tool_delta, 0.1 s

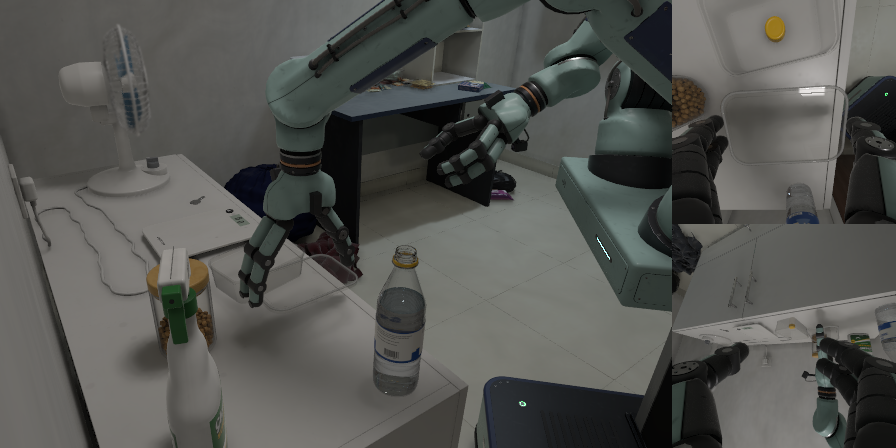R 199 308 880, -81 57 -14, 17 0 -99, 92, tips 0 -58 176, 15 56 178, -15 56 178. L -52 427 674, -2 100 -1, 80 2 60, 152, tips 0 94 175, 15 -89 177, -15 -89 177. Camera 510, 0 45 89, 100 -1 0

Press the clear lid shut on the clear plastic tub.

R500499501500500500501t500500500i500500500m500500500 L547497490500500494493t500493503i500505502m500505502
